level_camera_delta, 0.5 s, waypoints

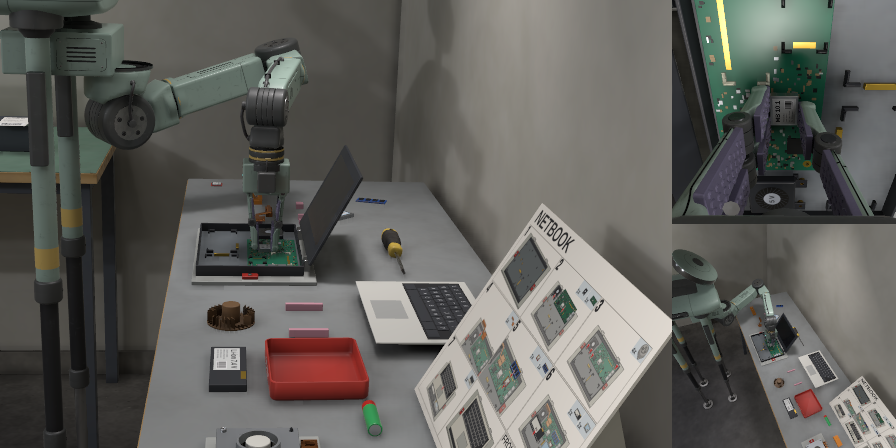R -109 553 1809, 0 100 0, -100 0 -9, 22. Base. Camera 592, 1 28 96, 100 -4 0

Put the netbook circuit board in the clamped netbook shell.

R500501500500500500515 B500500500
